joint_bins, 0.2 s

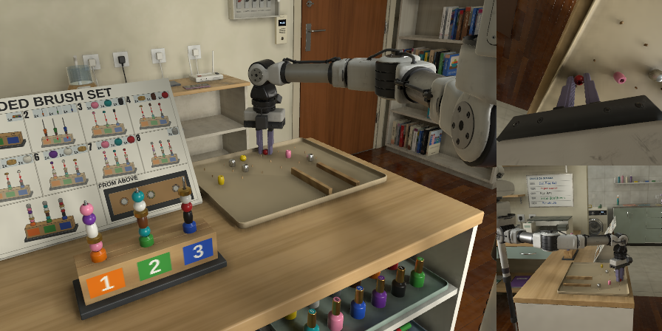R joints 33 90 -94 61 91 -87 72, 897 -39 21, 1 -2 -100, -70 -71 1, 18. Torso joints 648. Base. Camera -18 516 426, 81 -44 -39, -49 -87 -3

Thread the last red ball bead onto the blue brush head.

129 131 131 130 129 124 129 29 128 128 128 128
